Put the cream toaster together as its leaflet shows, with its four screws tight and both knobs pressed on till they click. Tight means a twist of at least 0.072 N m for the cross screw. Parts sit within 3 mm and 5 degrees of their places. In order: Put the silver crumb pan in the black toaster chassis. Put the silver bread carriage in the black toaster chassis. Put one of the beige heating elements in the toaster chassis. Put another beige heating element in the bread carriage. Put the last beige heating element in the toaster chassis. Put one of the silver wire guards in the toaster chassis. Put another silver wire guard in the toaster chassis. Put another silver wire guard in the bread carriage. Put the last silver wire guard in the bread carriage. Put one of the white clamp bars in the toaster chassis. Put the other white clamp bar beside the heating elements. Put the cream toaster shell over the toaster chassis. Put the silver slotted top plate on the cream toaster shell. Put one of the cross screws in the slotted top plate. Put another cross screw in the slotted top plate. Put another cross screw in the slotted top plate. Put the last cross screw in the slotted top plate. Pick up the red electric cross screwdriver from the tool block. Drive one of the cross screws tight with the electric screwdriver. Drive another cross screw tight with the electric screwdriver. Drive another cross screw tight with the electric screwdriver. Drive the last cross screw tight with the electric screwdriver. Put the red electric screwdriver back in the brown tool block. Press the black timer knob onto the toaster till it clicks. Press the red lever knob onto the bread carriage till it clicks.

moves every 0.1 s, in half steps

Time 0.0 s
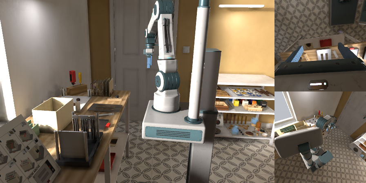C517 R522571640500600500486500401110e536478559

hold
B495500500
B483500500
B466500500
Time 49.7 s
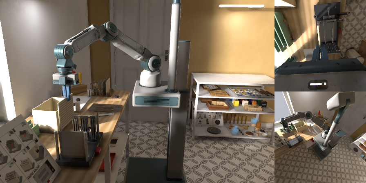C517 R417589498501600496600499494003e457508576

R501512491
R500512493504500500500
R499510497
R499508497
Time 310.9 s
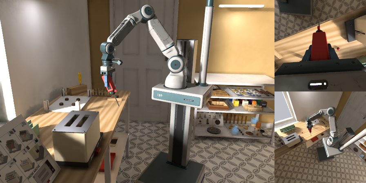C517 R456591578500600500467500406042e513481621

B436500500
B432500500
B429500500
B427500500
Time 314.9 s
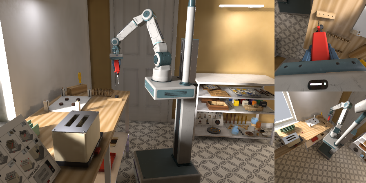C517 R452591726500600500405500469042e522481706

B533497437
B530498443
B526498452
B521498461
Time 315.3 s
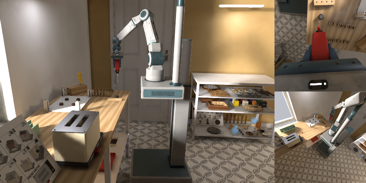C517 R452591741500600500401500485042e517481711

B517498467
R501496498 B512499476
B508499485
R499498497
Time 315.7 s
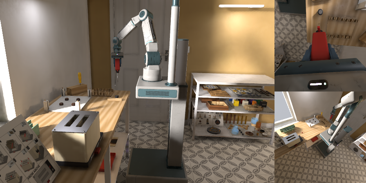C517 R452591747500600500400500490042e516481713

hold
hold
hold
hold
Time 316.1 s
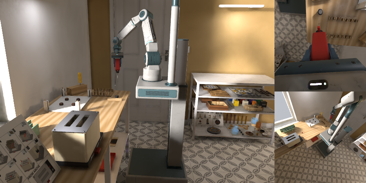C517 R452591747500600500400500490042e515481713

R496498500 B500500500
R473498497502494501500
R444496495505486503500
R407496493511478505500
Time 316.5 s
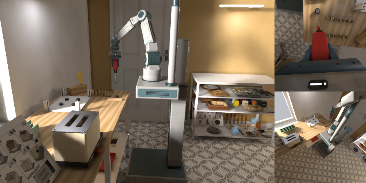C517 R445591746498600502401499484042e513482714

R382496491513474506500e439526513
R369494490515472507500e431534515
R364494490513470509500
R365494488513468509500
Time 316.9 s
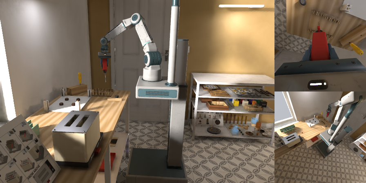C517 R418591744492599511407497464042e499488716

R364494487515468507500
R363494488515470507500e419550501
R364494490513470509500e421556502
R364494490513470509500e419560496
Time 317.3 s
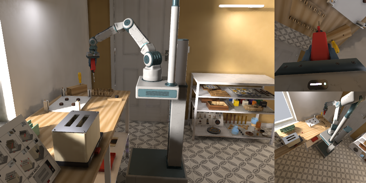C517 R391590742485597517417497445042e482498717

R364494490515468510500e416562487
R363494488515468510500e415570481
R364498490513470509500e415580477
R367510489512470510500e416590472
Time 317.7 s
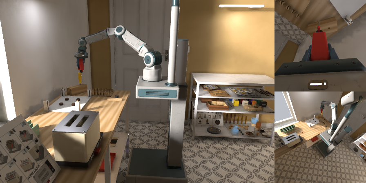C517 R363590740475594522431499428042e465513714

R377526488510472511500
R405536489508478510500
R437536495505486508500
R469522500
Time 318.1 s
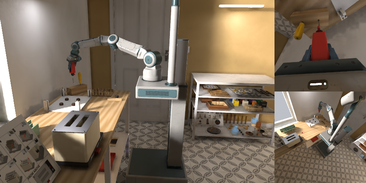C517 R346597738468592522441499419042e451531707

R492506502501498503500
hold
hold
hold
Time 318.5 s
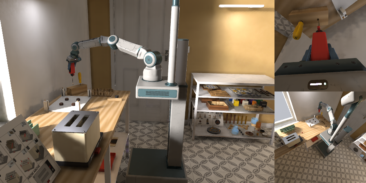C517 R345598739466591523442498419042e450532707

hold
R501512503
R500526507
R500532507
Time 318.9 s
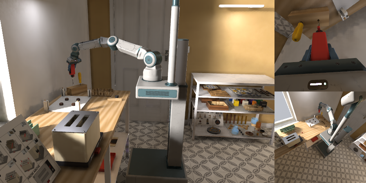C517 R345602740466592522442498419042e450534707

R501522506
R502518501
R502516501
R500510500
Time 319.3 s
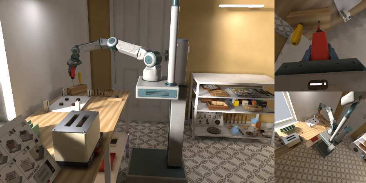C517 R345606740467592522441498419042e450536708

hold
R501496498
hold
hold
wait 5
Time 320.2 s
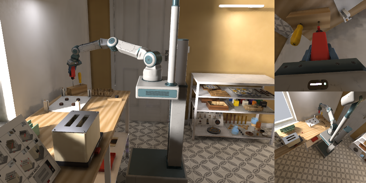C517 R345606740466591522441498419042e450536708

R499514497
R499534497
R500548500
R500548500
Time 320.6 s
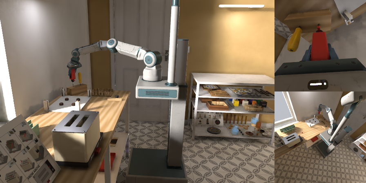C517 R345613740467592522441499419042e449539708

R500540500
R500528500
R500514500
hold
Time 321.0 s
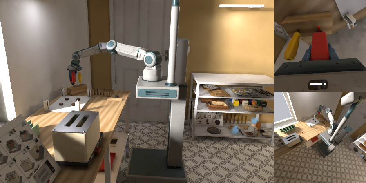C517 R345619740467592522441499419042e448543708

hold
R500498500502500501515
R500498500502500501514
hold
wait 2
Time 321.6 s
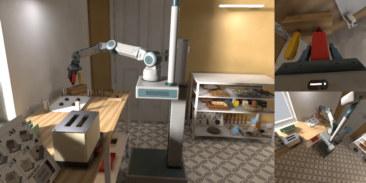C517 R345618740466591523441499419056e448542708

hold
R520494487e518466516
R543486470e534428524
R561476456e545404522
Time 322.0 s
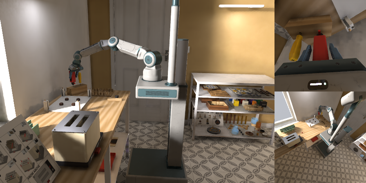C517 R350617736466591523441499419056e452535711

R566470452e547402508
R555444462
R543420473498496499496
R555432481502474494500
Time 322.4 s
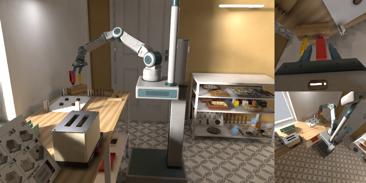C517 R360606729466591523442499418052e461516711

R579470479503450488500
R603512480506430483500e578462552
R617538477507420481500e580478560
R622552476507416481500e577490561
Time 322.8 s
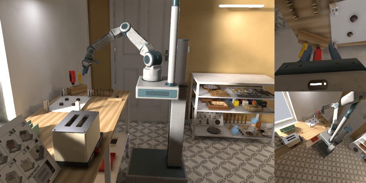C517 R383607724467594511490508401052e476507720

R625552475507416481500e573498556
R627552476508416479500e570506554
R627552476508416479500e566512549
R625554478507416481500e561516546
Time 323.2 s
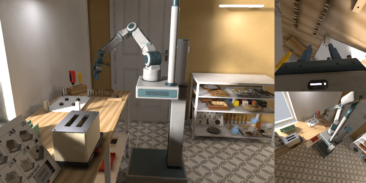C517 R408617719477597500547512413052e490507730

R627554479507416481500e555516540
R627552479507416481500e551512532
R625550478508418479500e542514527
R623550479507420481500
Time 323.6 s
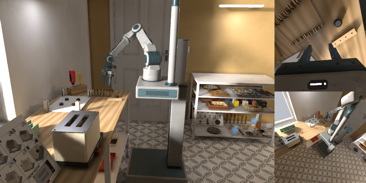C517 R431626715488599496585508449052e501509736

R616546481507424481500
R594538486507438485500
R567528491505456492500e511504505
R535516496503478495500
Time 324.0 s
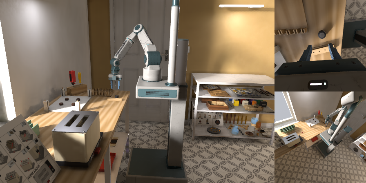C517 R451635712499600499600501493052e504510738

R513506499501492498500
hold
hold
hold
hold
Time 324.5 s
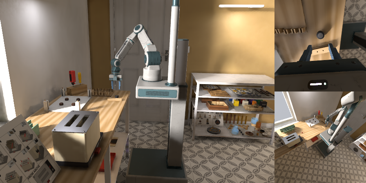C517 R452635712500600499600500495052e505510738

R499500502
hold
hold
hold
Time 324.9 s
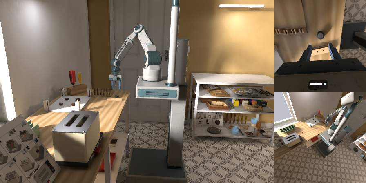C517 R452635712500600499600500495052e505510739

R501518503490500501500
R502536508476500501500
R503556514461502501500e557598563
R504564517456500503500e571624567
